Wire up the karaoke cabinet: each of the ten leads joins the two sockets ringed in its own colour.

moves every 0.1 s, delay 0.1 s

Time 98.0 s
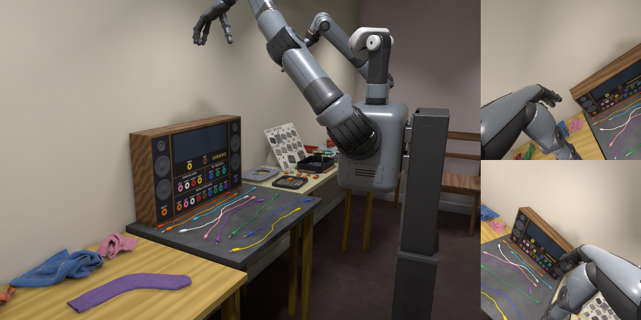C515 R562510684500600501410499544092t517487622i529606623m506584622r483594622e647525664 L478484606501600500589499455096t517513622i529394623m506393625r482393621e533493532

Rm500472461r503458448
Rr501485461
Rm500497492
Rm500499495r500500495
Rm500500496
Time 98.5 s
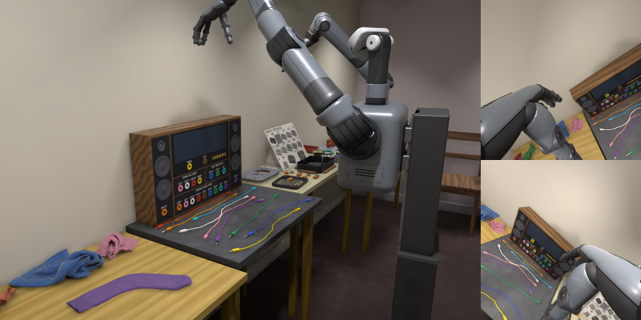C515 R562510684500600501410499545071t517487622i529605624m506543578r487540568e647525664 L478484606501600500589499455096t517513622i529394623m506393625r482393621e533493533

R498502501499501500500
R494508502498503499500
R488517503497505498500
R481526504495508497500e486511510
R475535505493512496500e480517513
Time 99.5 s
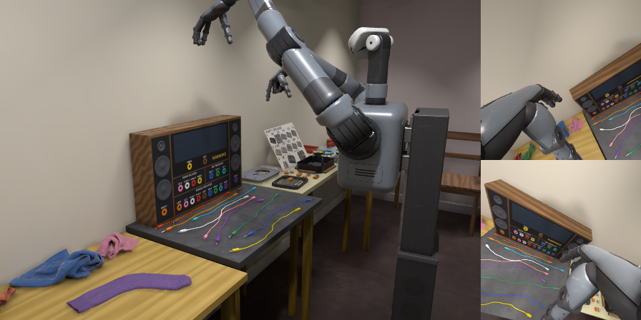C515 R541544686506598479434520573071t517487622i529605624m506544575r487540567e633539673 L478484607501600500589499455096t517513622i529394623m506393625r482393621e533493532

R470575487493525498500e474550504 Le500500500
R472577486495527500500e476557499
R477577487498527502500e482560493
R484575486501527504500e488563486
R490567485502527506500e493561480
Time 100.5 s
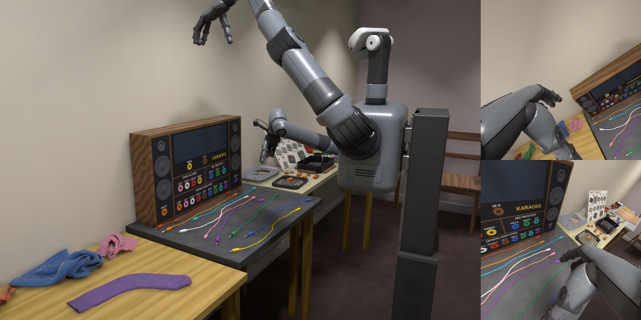C515 R525612675470594485513519597071t517487622i529605624m506544575r487540567e619597661 L478484607501600500589499455096t517513622i529394623m506393625r482393621e533493533

R510519492506515506500e506527475
R511515493506513506500e507523476
R510511494505511505500e507518479
R509508494504510504500e505514483
R508505495503508504500e504511487
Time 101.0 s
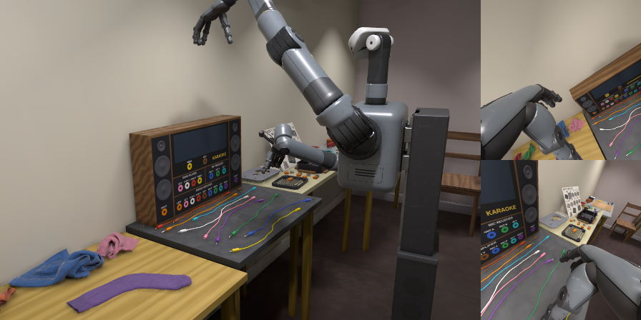C515 R530621672458591504536513592071t517487622i529605624m506544575r487540567e623611647 L478484606501600500589499455096t517513622i529394623m506393625r482393621e533493533

R505503497501505503500e503507491
R502502499501502501500e501503495
hold
hold
hold
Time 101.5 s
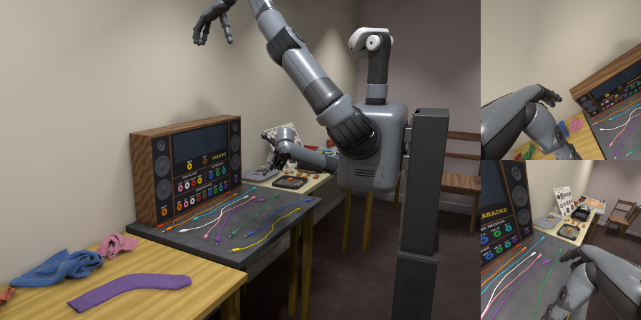C515 R532623671455589509542512590071t517487622i529605624m506544575r487540567e625615643 L478484607501600500589499455096t517513622i529394623m506393625r482393621e533493533

Lt502499500i500499499
Lt527482503i501490496m500494499r500498500
Lt554453493i502481490m500481496r499489496
Lt557425474i504469478m500471490r498476488
Lt525412456i503473478m500465481r497474484
Lt491428459m500477485r498477482
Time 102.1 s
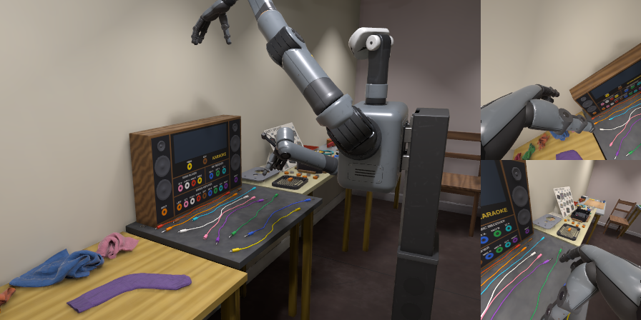C515 R532623671455589509542512590071t517487622i529605624m506544575r487540567e625614643 L478484606501600500589499455088t559484622i531380617m506380622r481386619e533493533

Lt478459476
Lt488486492i500500499m500496496r499493493
Lt495501504i499507507m500516511r500502503
Lt492509512i498513512m500565519r504538521
Lt483515516i497524518m500602488r508588508
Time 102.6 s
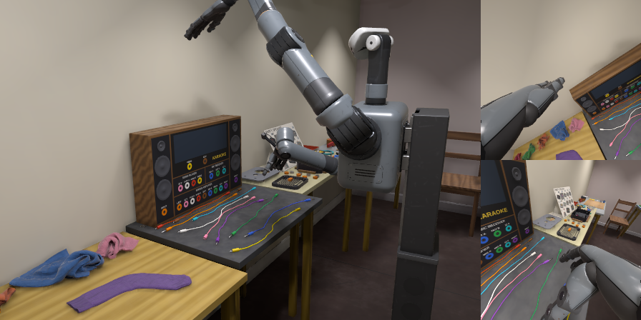C515 R532623671455589509542512590071t517487622i529605624m506544575r487540567e625614643 L478484607501600500589499455028t564401577i533360600m506354608r478358599e533493533

Lt476516514i498520514m500584450r508597463
Lt480513507m500542443r504562442
Li499508504r501518457
Lt496505501i499507503m500501490
Lt498502501m500500496r500500494
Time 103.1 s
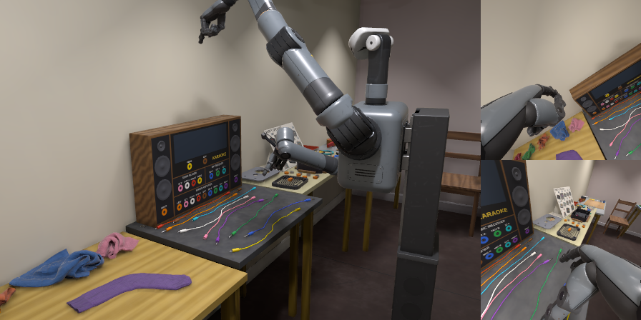C515 R532623671455589509542511590071t517487622i529605624m506544575r487540567e625614643 L478484606501600500589499455000t537420594i530385618m506460568r487464566e533493533

Lt499501500i500502501r500499495
L499503501
L498509503499499499500
L496516506499499498500
L494524510498499497500
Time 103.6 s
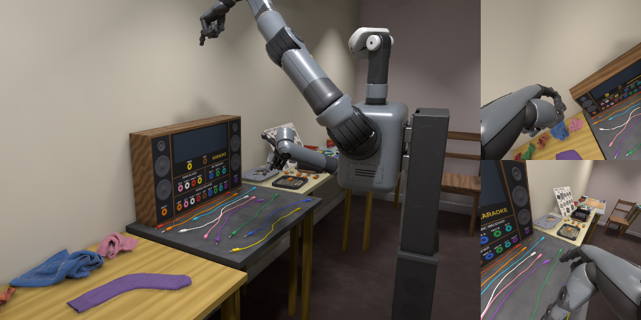C515 R532623671455589509542512590071t517487622i529605624m506544575r487540567e625614643 L478486607501600499590498456000t535422594i530390620m506460564r487463559e533493533

L493531511498498495500e487514505
L493538513498497494500e483518505
L492544513497497494500e481521504
L492549512497495494500e479523502
L492553509498493493500e477527500
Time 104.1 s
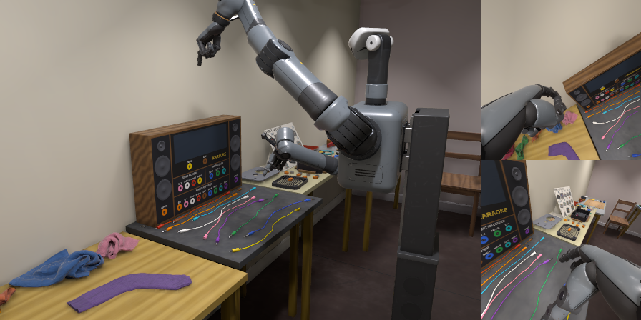C515 R532623671455589509542512590071t517487622i529605624m506544575r487540567e625614643 L475505613510599495591489460000t535422594i530390620m506460564r487463559e525501535

L492556506499491492500e476531498
L492558503499488493500e476534496
L493560499499486493500e476537494
L494561495500483493500e477541490
L494560491502481494500e477544488
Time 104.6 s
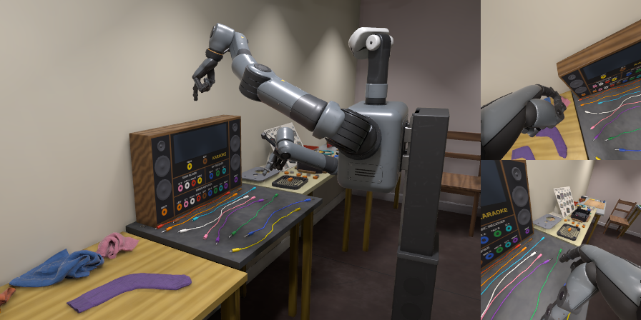C515 R532623671455589509542512590071t517487622i529605624m506544575r487540567e625614643 L471536616525597496595475479000t535422594i530390620m506460564r487463559e512519533

L494558487502481495500e480548485
L494556484503481496500e483549484
L493555482503480498500e487549481
Re500500500 L492553478503481499500e491551479
L491552475504482501500e496554476
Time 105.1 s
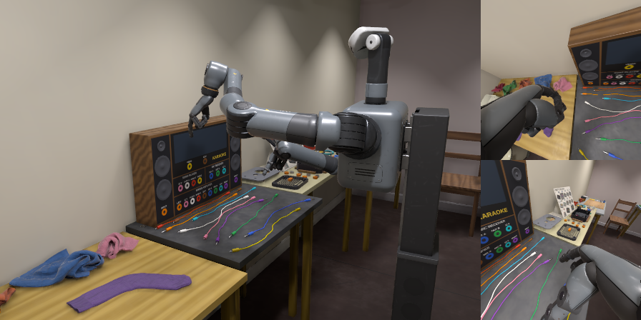C515 R532622671455589509542512590071t517487622i529605624m506544575r487540567e625614643 L467568609531594512594468513000t535422594i530390620m506460564r487463559e502545524

L490550473504483502500e500552475
L489547469503484503500e505550474
L490546466503485504500e509550473
L492542464503486505500e513547471
L494538462503485506500e516543471
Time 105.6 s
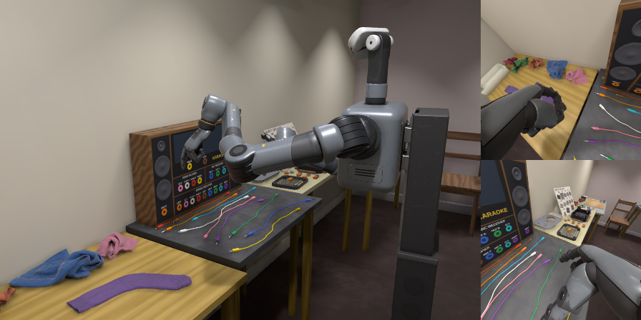C515 R532623671455589509542512590071t517487622i529605624m506544575r487540567e625614643 L462593595522594527587469538000t535422594i530390620m506460564r487463559e503574509

L496535459503484506500e520540470
L498531458502485506500e522536471
L500526457502485506500e524532472
L502522457502485506500e525529473
L503519458501486507500e526524474
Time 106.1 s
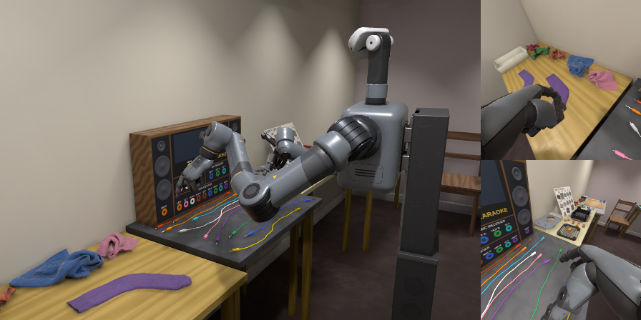C515 R532623671455589509542512590071t517487622i529605624m506544575r487540567e625614643 L459613571499593536574476563000t535422594i530390620m506460564r487463559e514596493

L504516460500486507500e525520476
L505512462500487506500e524517478
L506509464500489505500e523514480
L506507468500490505500e521511482
L506505472500491505500e519508485
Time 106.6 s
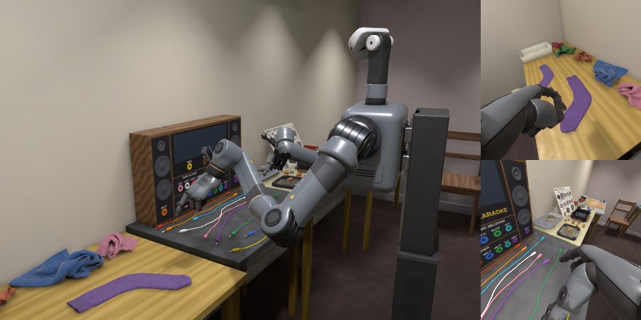C515 R532623671455589509542512590071t517487622i529605624m506544575r487540567e625614643 L461621548479591535558483579000t535422594i530390620m506460564r487463559e529607479

L506503476499492504500e516506487
L505502480499494504500e513504490
L504501485499495503500
L503501490
L501501495500498501500
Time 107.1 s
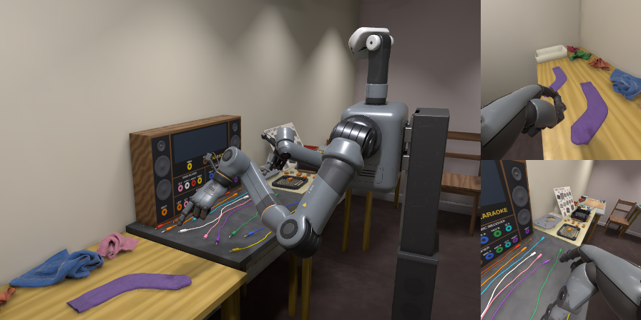C515 R532623671455589509542512590071t517487622i529605624m506544575r487540567e625614643 L464622535467589531548488587000t535422594i530390620m506460564r487463559e537610473

hold
hold
hold
B500500499
B500500494
B500500485
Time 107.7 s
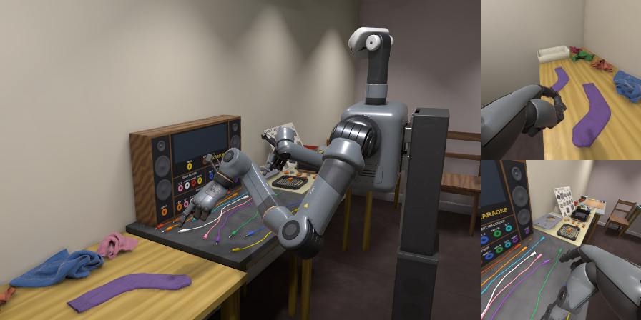C515 R532623671455589509542512590071t517487622i529605624m506544575r487540567e625614643 L464623534466589530546488588000t535422594i530390620m506460564r487463559e538610472

B500500474
R502500501 B500500464
R502500502 L501499502 B500500456
L501499502500501500500 B500500448
B500500442
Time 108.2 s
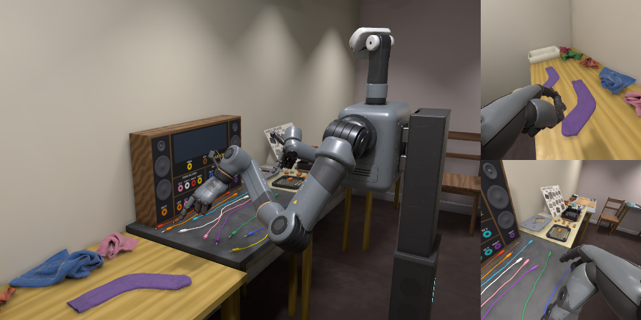C515 R546622679457589514551511585071t517487622i529605624m506544575r487540567e636614642 L464623550469589534556488582000t535422594i530390620m506460564r487463559e531610481

R501500500 L500500500 B500500436
B500500431
B500500426
R501500500 B500500423
B500500421
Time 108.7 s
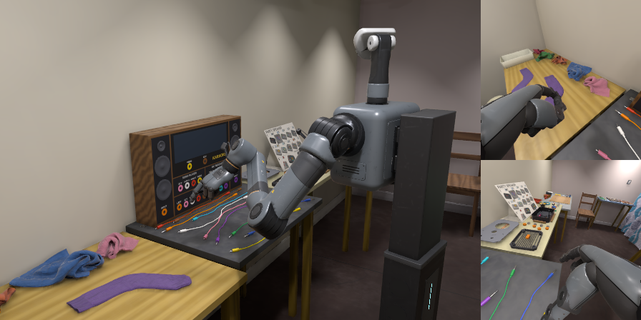C515 R582623692462589524571511570071t517487622i529605624m506544575r487540567e660614634 L470623588479589540575488565000t535422594i530390620m506460564r487463559e518610504

B500500420
L500500500 B500500419
B500500421
B500500425
B500500428
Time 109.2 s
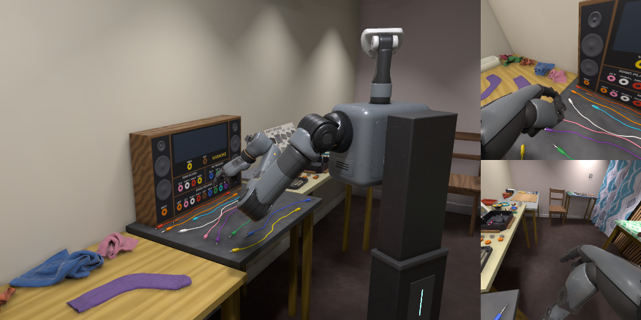C515 R629623696471589535588512545071t517487622i529605624m506544575r487540567e685614616 L491623630492589545591488540000t535422594i530390620m506460564r487463559e511610535

B500500432
B500500439
B500500446
R499500500 L499500499 B500500453
B500500462
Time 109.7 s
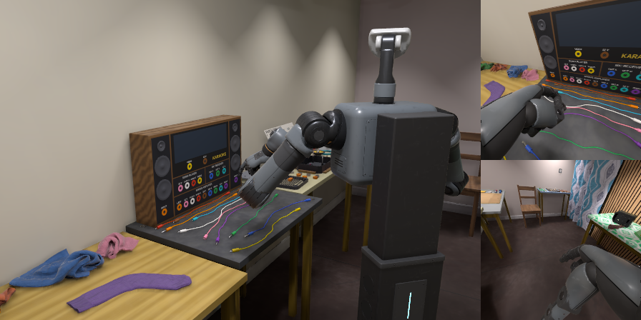C515 R666623688480589541597512522071t517487622i529605624m506544575r487540567e701614597 L516623659503589545598488516000t535422594i530390620m506460564r487463559e512610562

B500500471
R499499500 L499500499 B500500480
B500500488
R498500500 L499500499 B502500496
B510500500
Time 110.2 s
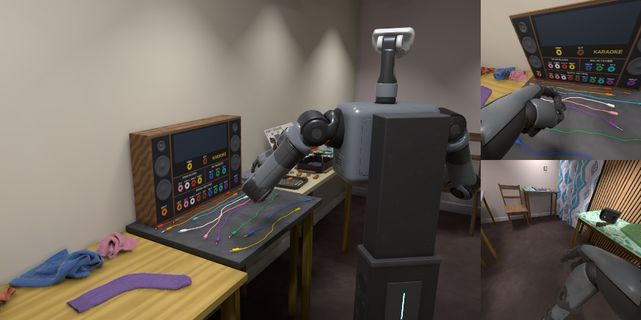C515 R681623682484589543599512512071t517487622i529605624m506544575r487540567e706614588 L529623668508589545599488506000t535422594i530390620m506460564r487463559e514610572

B523500501
B535500500
L499503506499499500500 B545500499
B553500499
B559500498
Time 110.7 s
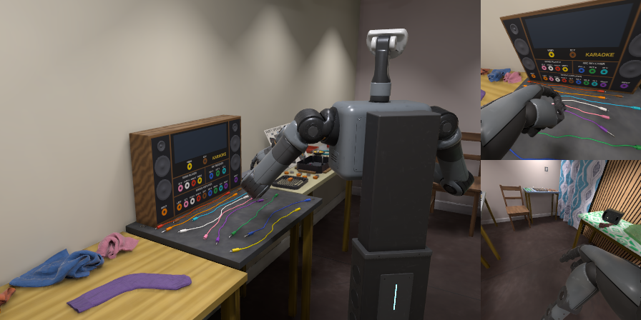C515 R679622692485589543599511512071t517487622i529605624m506544575r487540567e704614602 L528622679508589545599488506000t535422594i530390620m506460564r487463559e513610587

B562500498
B562500498
B559500498
B554500498
L501499499 B547500498
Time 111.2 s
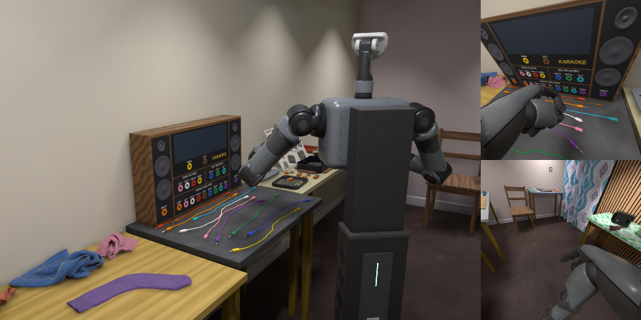C515 R677623729485589543599511511071t517487622i529605624m506544575r487540567e702614635 L525623717508589545599488506000t535422594i530390620m506460564r487463559e510610621

B537500498
B527500499
B514500500
B503500504
B499500517
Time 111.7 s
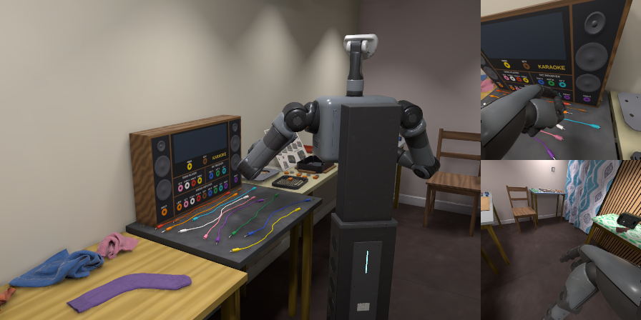C515 R676623748485589543599512511071t517487622i529605624m506544575r487540567e701614653 L524623736508589544599488505000t535422594i530390620m506460564r487463559e509610640

B499500535
R498499501 L498500499 B500500552
L496502501 B500500561
R497501502 B500500566
B500500564
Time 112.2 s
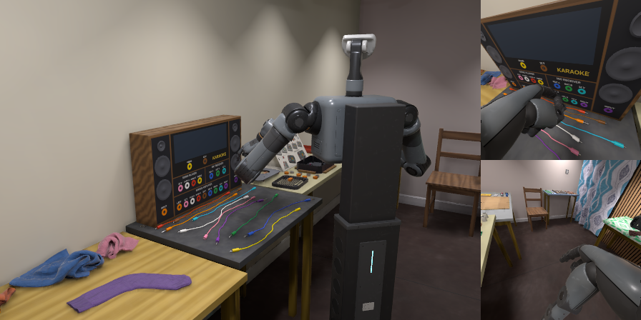C515 R656623755479589540596512524071t517487622i529605624m506544575r487540567e693614665 L507623721502589545597488519000t535422594i530390620m506460564r487463559e506610625

B500500558
B500500547
B500500532
R501500501 L501500502 B500500513
R503500501 L502500502
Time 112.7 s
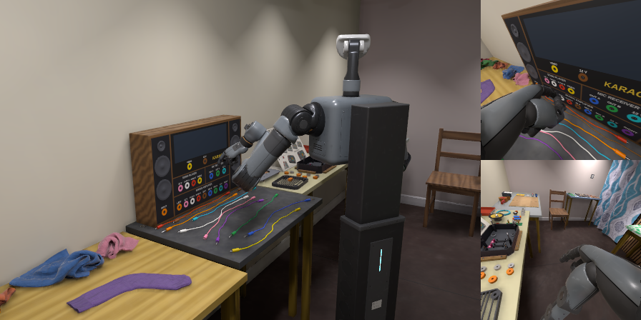C515 R626623761472589536590511543071t517487622i529605624m506544575r487540567e680614681 L487623698493589545592488538000t535422594i530390620m506460564r487463559e505610603

R503500500
hold
hold
L499500500
hold
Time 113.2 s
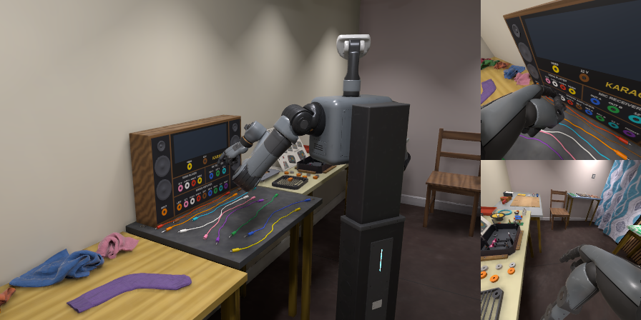C515 R627623761471589536590512543071t517487622i529605624m506544575r487540567e681614680 L487623699493589545592488538000t535422594i530390620m506460564r487463559e505610604

hold
hold
L503505502499501500500
L506512505498502501500
L510520509496503501500
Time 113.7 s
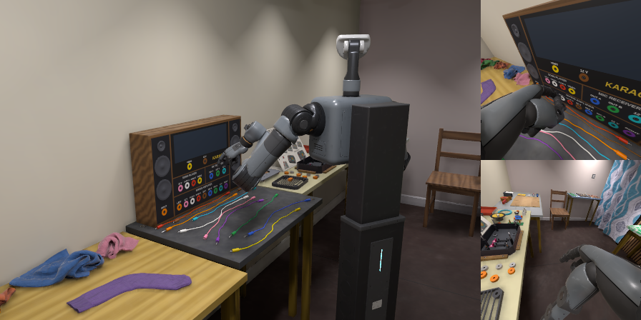C515 R627623761471589536590512543071t517487622i529605624m506544575r487540567e681614680 L488623699493589544592489538000t535422594i530390620m506460564r487463559e505610604

L513526513495504501500
L516533518494506502500
L517539520493507503500e504502516
L511541522493507503500e503500518
L504541524494507502500e505500520
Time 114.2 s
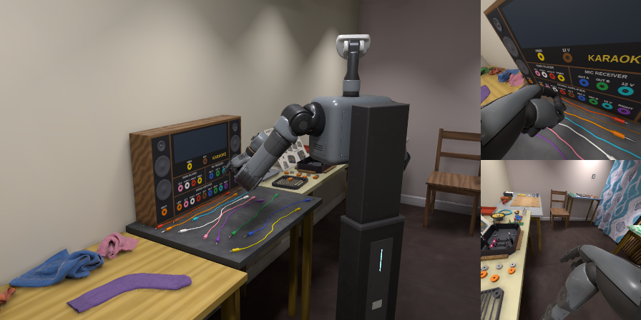C515 R626623761471589535590511543071t517487622i529605624m506544575r487540567e681615681 L495640707493593535595496530000t535422594i530390620m506460564r487463559e507612611

L496541525494507503500e504498522
L489539525493506503500
L482533523494506503500
L480527520496505502500
L482520515498503501500
